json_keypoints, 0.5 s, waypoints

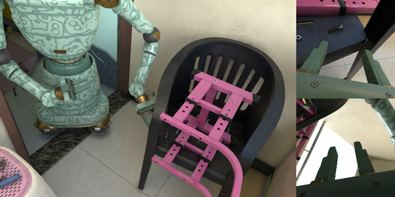R 298 129 609, -7 91 40, -87 -25 43, 30. L 436 470 456, 78 40 -47, 46 -89 1, 60. Camera 1250 246 1389, -72 15 -67, 12 99 10
{"right": {"points": [306.2, 19.4, 560.3, 320.0, 135.2, 598.1, 276.7, 122.5, 619.6]}, "left": {"points": [341.9, 422.3, 513.3, 454.5, 434.7, 456.9, 417.6, 505.9, 455.9]}}

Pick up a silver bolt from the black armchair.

{"right": {"points": [323.3, 10.6, 529.5, 331.9, 131.2, 550.0, 282.4, 123.9, 552.2]}, "left": {"points": [341.8, 422.4, 513.3, 454.4, 434.8, 456.9, 417.5, 506.0, 455.9]}}
